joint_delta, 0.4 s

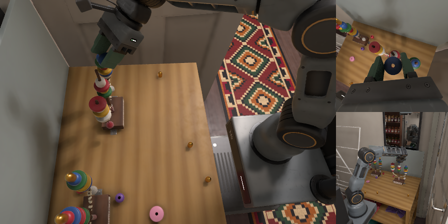R joints 31 19 87 47 58 99, 578 -176 303, 61 35 -71, 50 -87 -1, 42. Torso joints 429. Base. Camera 478 187 716, -9 -43 -90, -99 9 6

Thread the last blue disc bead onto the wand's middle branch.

R466535454489485536490
